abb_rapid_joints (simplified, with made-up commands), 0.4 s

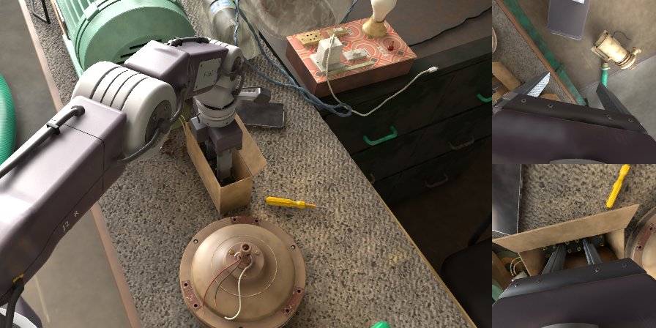R joints 5 87 37 -1 55 -139, 578 -235 51, 1 -2 -100, -71 -71 0, 42. L joints -6 17 108 0 55 6, 400 151 327, 0 0 -100, 0 100 0, 110. Torso joints 776. Camera 43 -435 829, 57 15 -81, 33 -94 5
T_ROB_R: MoveAbsJ [4.7,86.8,37.1,-1.2,55.2,-139.0], v10, fine, tool0;
T_ROB_R: g_MoveTo 42.1;
T_ROB_L: MoveAbsJ [-6.1,16.9,108.4,-0.1,54.8,6.2], v10, fine, tool0;
T_ROB_L: g_MoveTo 110.0;
Set_torso [775.9];

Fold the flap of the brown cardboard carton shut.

T_ROB_R: MoveAbsJ [4.7,83.5,40.6,-1.2,54.9,-139.0], v40, fine, tool0;
T_ROB_L: MoveAbsJ [-6.1,16.8,108.5,-0.1,54.7,6.1], v10, fine, tool0;
